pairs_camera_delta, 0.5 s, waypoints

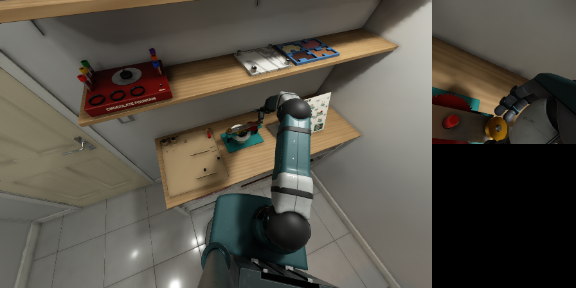R 320 -172 1035, 1 69 73, 13 -72 68, 37, tips 15 21 124, 24 72 126, 6 73 125. Base. Head 10 58. Camera 963, 0 -53 -85

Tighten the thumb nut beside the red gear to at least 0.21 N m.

position x=-3 y=-1 z=-2 rotation rx=+0.1 ry=-2.1 rz=-20.6 grip=-1 thumb thumb_x=+0 thumb_y=+0 thumb_z=+0 index index_x=+0 index_y=+0 index_z=+0 middle middle_x=+0 middle_y=-1 middle_z=+0 | base forward=+0 left=+0 turn_left=+0.0 | head pan=+0.1 tilt=+0.0
